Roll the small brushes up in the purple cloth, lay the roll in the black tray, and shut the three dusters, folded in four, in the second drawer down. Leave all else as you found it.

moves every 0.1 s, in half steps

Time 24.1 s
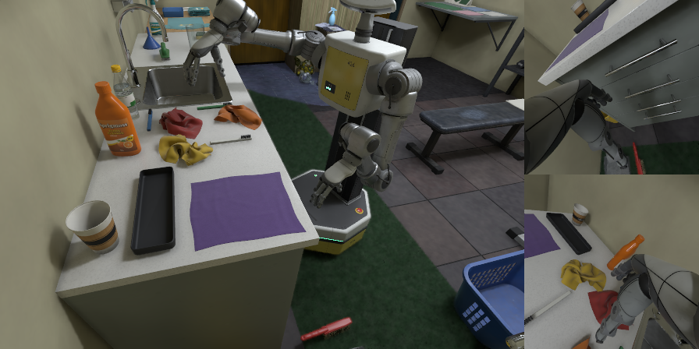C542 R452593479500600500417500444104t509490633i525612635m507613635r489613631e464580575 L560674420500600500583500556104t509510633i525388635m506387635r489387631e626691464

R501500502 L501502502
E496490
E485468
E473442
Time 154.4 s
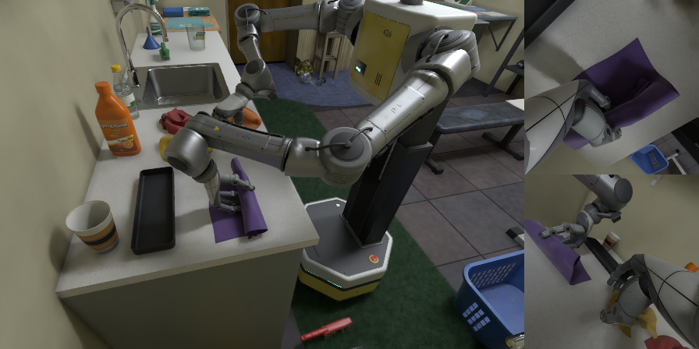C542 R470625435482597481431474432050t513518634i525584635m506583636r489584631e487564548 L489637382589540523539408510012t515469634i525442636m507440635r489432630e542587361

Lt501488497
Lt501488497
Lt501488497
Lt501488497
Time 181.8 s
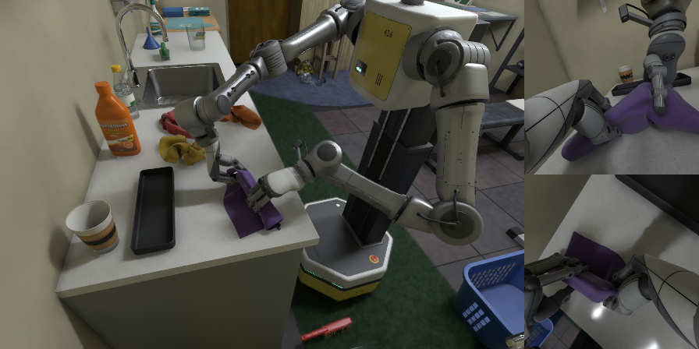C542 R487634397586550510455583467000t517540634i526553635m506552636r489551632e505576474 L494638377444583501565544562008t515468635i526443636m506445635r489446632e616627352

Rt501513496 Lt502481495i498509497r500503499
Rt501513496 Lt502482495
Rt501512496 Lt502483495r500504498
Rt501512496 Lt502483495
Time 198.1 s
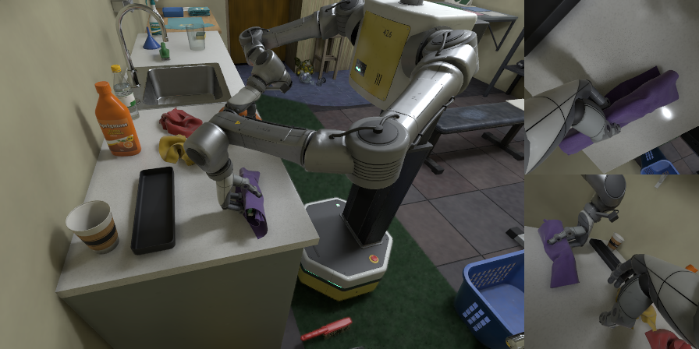C542 R481620435486598485430479431060t512513634i525589636m506589635r488589631e491584548 L495637379581555519553417516001t516462634i525443636m506447635r488447632e550572346

L496504501497494524500t501487496
L496504501497494524500t501487496
L496504501497494526500t501488497
L498506502499494526500t501488497
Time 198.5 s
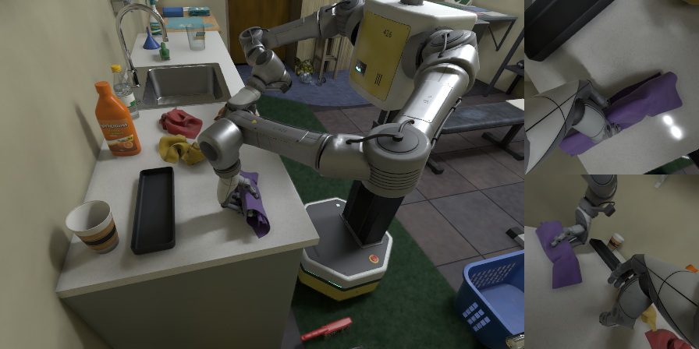C542 R481620435486598485430479431060t512513634i525589636m506589635r488589631e491584548 L493639379569569521566428520001t516462634i525443636m506447635r488447632e557572341

L498506502499494524500t501488497
L498504502497492524500t501487496
L496504501497492524500t501487496
L496504501497492524500t501487496
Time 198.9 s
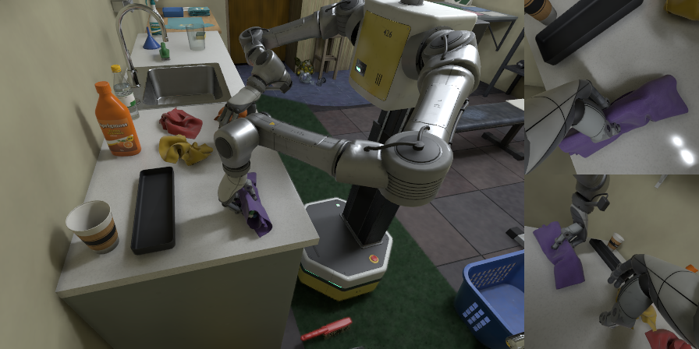C542 R481620435486598485430479431060t512513634i525589636m506589635r488589631e491584548 L491640379555580523577441525001t516462634i525443636m506447635r488447632e564573336

L496506501495492524500t501488496
L496506501495492524500t501488496
L498506502495494524500t501488497
L498504502496494520500t501488497
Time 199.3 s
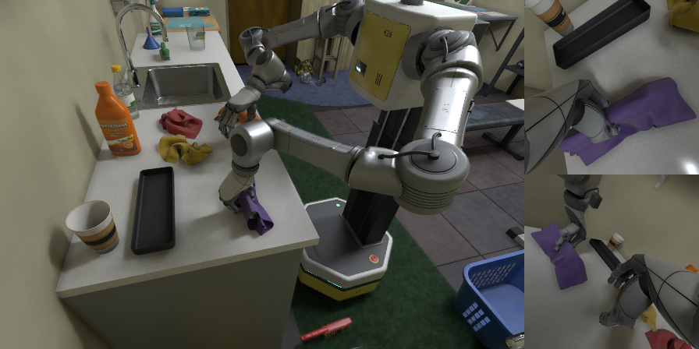C542 R481620435486598485430479431060t512513634i525589636m506589635r488589631e491584548 L489641379539589522584455530001t516462634i525443636m506447635r488447632e570575333

L500504500497496514500t501487497
L500502502500498508500t501487496
Lt501487496
Lt501487496
L502500502t501487497
Lt501488497
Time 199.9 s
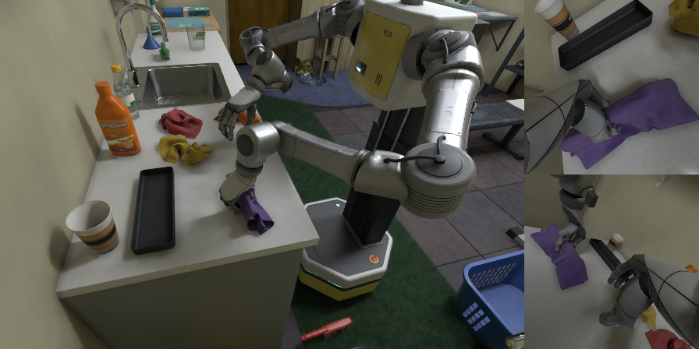C542 R481620435486598485430479431060t512513634i525589636m506589635r488589631e491584548 L489642378535591523586459532001t516462634i525443636m506447635r488447632e572576332

Lt501487496
Lt501487496
L502498502t501487496
Lt501487496
Lt501487496
Lt501487496
Lt501487496
Lt501487496
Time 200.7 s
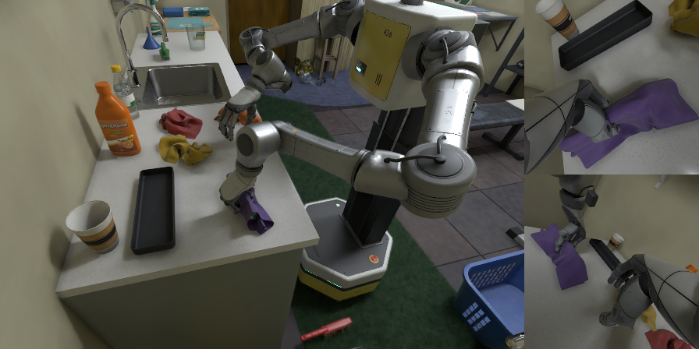C542 R481620435486598485430479431060t512513634i525589636m506589635r488589631e491584548 L489642379535591523586459532001t516462634i525443636m506447635r488447632e572576332

L502500502495500505500t501490497i498507497m500499499r501500499
L501498504489500514500t500499499i500497500m501491501r500492500
L503496505486500520500t499508500i501487500m501485501r500478502
L506496503488500520500t498511501i500483500m500488500r500483501
